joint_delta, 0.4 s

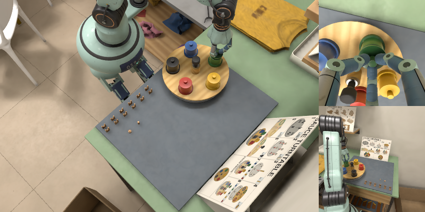R joints -26 10 107 -6 54 47, 381 188 146, -1 0 -100, 95 -30 -1, 11, tips 0 -13 146, 11 8 147, -12 7 146. Torso joints 172. Base. Camera 797 -463 1171, -36 27 -89, 71 70 -7

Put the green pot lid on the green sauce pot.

R502507508499485500489t499507497i489493493m509497496
